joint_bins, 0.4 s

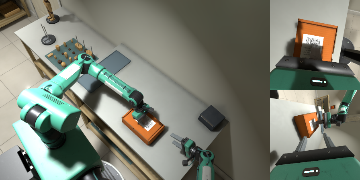R joints 65 56 -90 88 -26 59 -12, 557 -195 167, -13 93 -35, -4 34 94, 60. L joints 67 32 -92 104 72 -56 -10, 525 8 87, 6 -42 -90, -99 -12 0, 0. Torso joints 716. Base. Camera 88 -427 1380, 35 43 -83, 79 -62 0

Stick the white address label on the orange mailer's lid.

128 129 128 129 128 128 128 139 130 111 131 120 126 122 137 1 128 128 128 128
